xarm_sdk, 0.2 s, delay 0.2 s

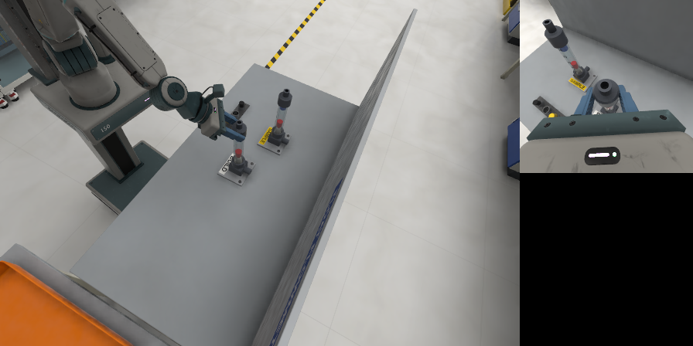R 611 119 1069, 53 53 -66, 70 -71 0, 43. Camera 912 -282 1664, -24 46 -85, 81 58 9
arm.set_servo_cartesian([611.5, 119.1, 1068.9, -179.8, -48.6, 44.3])
arm.set_gripper_position(332)

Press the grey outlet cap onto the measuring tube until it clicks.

arm.set_servo_cartesian([611.3, 118.2, 1067.8, -179.8, -48.6, 44.3])
arm.set_gripper_position(656)
